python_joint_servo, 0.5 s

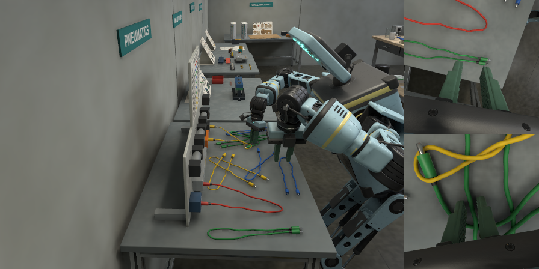R joints 120 64 -109 124 80 -71 29, 427 -280 14, 10 6 -99, 54 -84 0, 17. L joints 140 78 -84 103 115 -109 -54, 407 416 280, 2 -25 -97, -100 -5 -1, 26. Torso joints 411. Base. Camera 595 1331 761, 6 -91 -40, -100 -6 -2
right.servo_j([2.100, 1.112, -1.897, 2.162, 1.393, -1.235, 0.507])
right.gripper.move(0.017)
left.servo_j([2.437, 1.359, -1.460, 1.799, 2.011, -1.897, -0.938])
left.gripper.move(0.026)
torso.move(0.411)
base.move(0.000, 0.000, 0.000)

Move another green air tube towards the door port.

right.servo_j([2.098, 1.112, -1.898, 2.162, 1.389, -1.234, 0.507])
right.gripper.move(0.003)
